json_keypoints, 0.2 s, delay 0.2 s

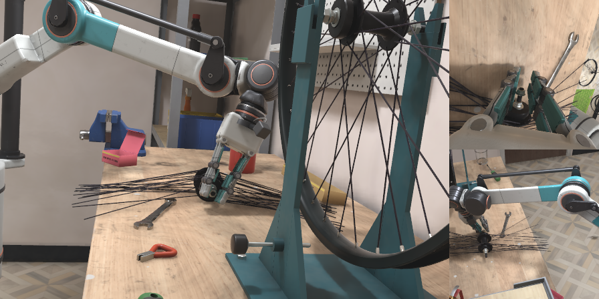R 794 124 43, -14 -39 -91, -72 -59 36, 23. Camera 1303 -673 275, -52 84 -15, 84 54 10
{"arm": {"points": [811.3, 170.2, 152.5, 810.0, 136.3, 35.3, 778.9, 110.8, 51.0]}}

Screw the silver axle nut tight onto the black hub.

{"arm": {"points": [762.5, 130.0, 160.1, 807.2, 134.8, 46.8, 774.2, 107.6, 40.8]}}
